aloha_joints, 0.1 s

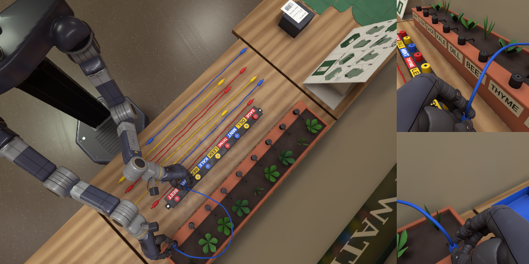R joints -7 69 -23 41 -7 -62 89, 790 -66 991, 50 40 -77, 65 -76 2, 0, tips 20 44 122, 27 63 128, 6 54 124, -10 41 62, -21 40 56. L joints -18 48 -6 68 -37 -84 103, 682 113 936, 60 -16 -78, -28 -96 -1, 2, tips 15 -41 123, 25 -54 126, 6 -62 127, -10 -41 62, -22 -39 56. Torso joints 533. Base. Camera 690 156 1932, -13 16 -98, 71 70 2
[-0.308, 0.834, -0.098, 1.187, -0.654, -1.463, 1.793, 0.02, 0.015, -0.041, 0.123, 0.025, -0.054, 0.126, 0.006, -0.062, 0.127, -0.010, -0.041, 0.062, -0.022, -0.039, 0.056, -0.123, 1.208, -0.406, 0.711, -0.115, -1.084, 1.550, 0.00, 0.020, 0.044, 0.122, 0.027, 0.063, 0.128, 0.006, 0.054, 0.124, -0.010, 0.041, 0.062, -0.021, 0.040, 0.056, 0.533, 0.000, 0.000, 0.000]

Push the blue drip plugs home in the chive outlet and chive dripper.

[-0.307, 0.832, -0.094, 1.150, -0.644, -1.454, 1.802, 0.00, 0.015, -0.044, 0.122, 0.023, -0.050, 0.124, 0.006, -0.053, 0.123, -0.010, -0.041, 0.063, -0.021, -0.039, 0.057, -0.138, 1.219, -0.407, 0.612, -0.103, -1.052, 1.546, 0.00, 0.016, 0.044, 0.122, 0.023, 0.050, 0.124, 0.006, 0.054, 0.124, -0.010, 0.041, 0.061, -0.021, 0.040, 0.056, 0.531, 0.000, 0.000, 0.000]
